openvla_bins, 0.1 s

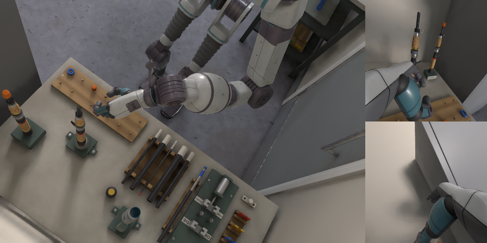R -263 -399 592, 9 99 14, -82 16 -56, 119, tips 21 -14 152, 30 130 154, 6 130 155. L -268 -75 1133, -71 -18 68, 60 -67 44, 15, tips 24 -33 133, 26 -83 135, 9 -55 93. Camera 1957, 25 -33 -91

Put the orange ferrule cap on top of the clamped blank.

128 128 128 128 128 128 255 128 128 128 128 128 128 128 128 128 123 119 142 129 126 123 33 128 128 128 128 128 128 128 128 128
